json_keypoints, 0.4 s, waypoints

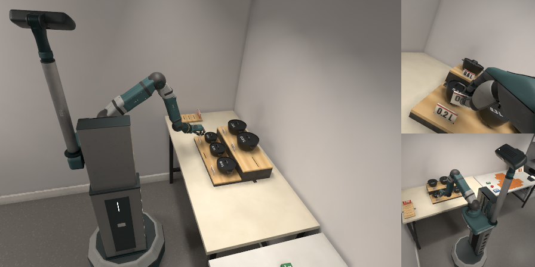R 233 -588 129, 30 -36 -88, -4 -93 37, 0, tips 15 40 124, 21 52 126, 4 55 125. Base. Camera -1161 -132 1151, 78 -26 -57, -27 -96 7
{"arm": {"points": [196.9, -544.6, 234.5, 233.1, -579.0, 124.9, 232.3, -597.6, 132.3], "thumb": [14.8, 39.7, 124.3], "index": [21.5, 52.2, 126.0], "middle": [4.0, 54.6, 125.1]}, "base": [0.0, 0.0, 0.000]}

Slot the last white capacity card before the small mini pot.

{"arm": {"points": [197.5, -545.6, 233.7, 234.4, -579.2, 124.1, 233.5, -597.8, 131.3], "thumb": [16.1, 51.5, 120.1], "index": [20.5, 44.2, 123.1], "middle": [4.2, 50.9, 123.4]}, "base": [-81.7, 0.0, 0.000]}
